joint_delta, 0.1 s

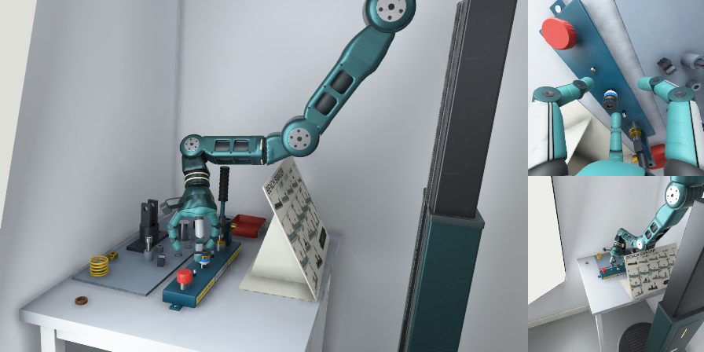R joints -8 23 61 37 -100 69, 464 119 81, 0 0 -100, 50 -87 0, 73, tips 0 -46 152, 39 23 152, -38 22 152. Torso joints 839. Base. Camera 54 1152 563, 23 -94 -25, -96 -25 8

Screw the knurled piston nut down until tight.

R497497507499500504501t500501501i500500500m499501500 B500500500
